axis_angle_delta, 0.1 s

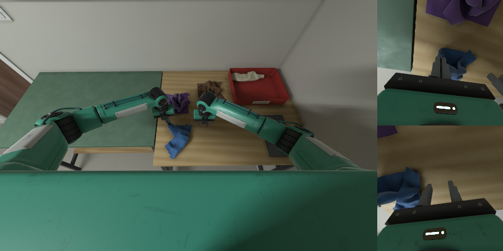R 554 -83 74, 0 0 -100, 0 -100 0, 40. L 576 122 81, 0 -9 -100, 10 -99 9, 3. Base. Head 0 60. Camera 123 0 815, 50 0 -87, 0 -100 0

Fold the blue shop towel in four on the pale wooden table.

right position: 0.1 0.2 0.0; rotation: -0.03 0.12 -0.99 0.3
left rotation: -0.69 0.07 -0.72 0.4; gripper: 0.4
base: 0.0 0.0 0.0
head: 0.1 0.0
